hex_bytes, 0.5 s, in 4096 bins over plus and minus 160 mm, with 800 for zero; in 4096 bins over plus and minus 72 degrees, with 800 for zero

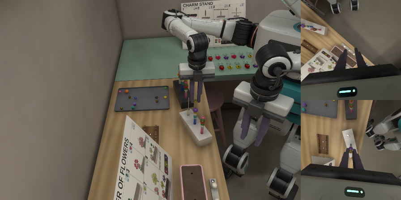R 128 676 762, 0 100 0, 100 0 -3, 15. L 241 566 454, 0 100 0, 75 0 -66, 30. Base. Camera 864, -6 66 75, 100 9 0

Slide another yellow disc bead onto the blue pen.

7BF80592F800800800FFF800800800800800800C36800800800
